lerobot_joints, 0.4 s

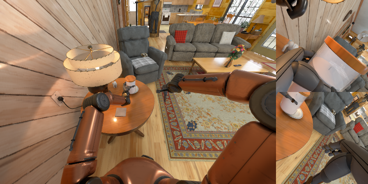R joints 1 18 8 112 -62 25 51, 517 -167 229, 0 0 -100, 100 0 0, 81, tips 13 -10 103, 18 89 104, 3 90 105, -11 90 102. L joints 4 73 6 74 -1 -56 64, 759 92 135, 81 -59 -1, -59 -81 0, 81, tips 10 12 102, 17 -89 104, 2 -86 105, -11 -86 102. Torso joints 10. Camera 64 2 685, 73 2 -69, 2 -100 0
{"right_j1.pos": 0.6, "right_j2.pos": 17.8, "right_j3.pos": 8.0, "right_j4.pos": 112.3, "right_j5.pos": -61.9, "right_j6.pos": 25.4, "right_j7.pos": 51.3, "right_grip.pos": 100, "right_thumb_x.pos": 12.5, "right_thumb_y.pos": -10.3, "right_thumb_z.pos": 103.3, "right_index_x.pos": 17.8, "right_index_y.pos": 89.0, "right_index_z.pos": 104.3, "right_middle_x.pos": 3.3, "right_middle_y.pos": 89.6, "right_middle_z.pos": 105.3, "right_ring_x.pos": -10.6, "right_ring_y.pos": 89.9, "right_ring_z.pos": 102.2, "left_j1.pos": 3.8, "left_j2.pos": 72.7, "left_j3.pos": 6.2, "left_j4.pos": 73.6, "left_j5.pos": -1.1, "left_j6.pos": -56.1, "left_j7.pos": 64.1, "left_grip.pos": 100, "left_thumb_x.pos": 10.3, "left_thumb_y.pos": 12.0, "left_thumb_z.pos": 102.3, "left_index_x.pos": 16.6, "left_index_y.pos": -88.8, "left_index_z.pos": 104.2, "left_middle_x.pos": 2.4, "left_middle_y.pos": -86.1, "left_middle_z.pos": 105.3, "left_ring_x.pos": -11.2, "left_ring_y.pos": -85.6, "left_ring_z.pos": 102.4, "t1.pos": 10.4}

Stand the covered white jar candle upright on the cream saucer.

{"right_j1.pos": 0.5, "right_j2.pos": 17.6, "right_j3.pos": 8.0, "right_j4.pos": 112.6, "right_j5.pos": -62.0, "right_j6.pos": 25.3, "right_j7.pos": 51.4, "right_grip.pos": 100, "right_thumb_x.pos": 12.5, "right_thumb_y.pos": -10.3, "right_thumb_z.pos": 103.3, "right_index_x.pos": 17.8, "right_index_y.pos": 89.0, "right_index_z.pos": 104.3, "right_middle_x.pos": 3.3, "right_middle_y.pos": 89.6, "right_middle_z.pos": 105.3, "right_ring_x.pos": -10.6, "right_ring_y.pos": 89.9, "right_ring_z.pos": 102.2, "left_j1.pos": 3.4, "left_j2.pos": 83.0, "left_j3.pos": 6.5, "left_j4.pos": 50.4, "left_j5.pos": -2.3, "left_j6.pos": -44.0, "left_j7.pos": 65.1, "left_grip.pos": 89, "left_thumb_x.pos": 11.3, "left_thumb_y.pos": -10.0, "left_thumb_z.pos": 105.3, "left_index_x.pos": 15.6, "left_index_y.pos": -68.2, "left_index_z.pos": 108.1, "left_middle_x.pos": 4.4, "left_middle_y.pos": -68.1, "left_middle_z.pos": 105.3, "left_ring_x.pos": -9.5, "left_ring_y.pos": -75.2, "left_ring_z.pos": 104.0, "t1.pos": 10.6}
